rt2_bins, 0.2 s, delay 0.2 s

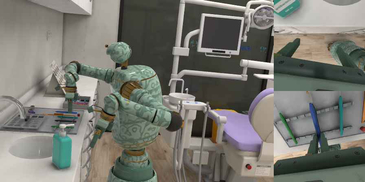R 422 -26 88, 0 1 -100, -14 -99 -1, 9. L 304 445 81, 32 -12 -94, -34 -94 0, 110. Base. Camera 450 1788 600, -23 -95 -19, -97 21 9

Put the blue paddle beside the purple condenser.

0 121 91 127 128 128 128 255 128 128 128 128 128 128 0 128 128 128
